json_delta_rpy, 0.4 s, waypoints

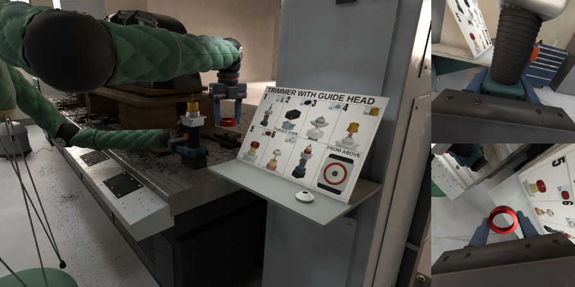R 651 -627 271, 0 0 -100, 92 -40 0, 57. L 656 -454 125, -7 -100 0, -100 7 0, 64. Base. Camera 43 -1217 461, 65 69 -30, 73 -69 0

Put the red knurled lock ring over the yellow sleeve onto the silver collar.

{"right": {"position": {"x": 4.0, "y": 69.1, "z": 79.5}, "rotation": {"roll": 0.1, "pitch": 0.4, "yaw": 28.6}, "grip": 0.43}, "left": {"position": {"x": -0.1, "y": -0.1, "z": 2.2}, "rotation": {"roll": -0.1, "pitch": 0.0, "yaw": 0.0}, "grip": 0.49}, "base": {"forward": 0.0, "left": 0.2, "turn_left": 0.0}}
